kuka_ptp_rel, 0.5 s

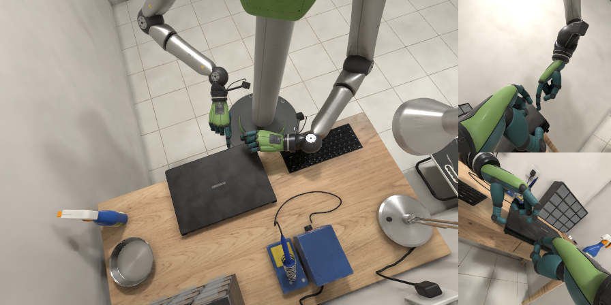R joints 21 41 -73 112 -24 -53 77, 439 -84 3, 33 10 -94, 90 26 34, 0, tips 33 79 94, 29 110 121, 6 40 64, -10 38 59, -22 37 55. L joints 10 18 -23 83 101 -59 -89, 464 17 39, 13 -67 -73, -14 72 -68, 34, tips 16 -13 109, 15 -80 111, 6 -44 74, -10 -40 66, -22 -39 60. Camera 784 97 867, -30 -16 -94, -28 96 -7

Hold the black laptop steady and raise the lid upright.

R: SET_index({index_x 0.0, index_y -1.0, index_z 0.1})
L: PTP_REL {A1 0.05, A2 0.18, A3 -0.01, A4 0.64, A5 -0.17, A6 0.10, A7 0.69}
L: GRIP(32.6)
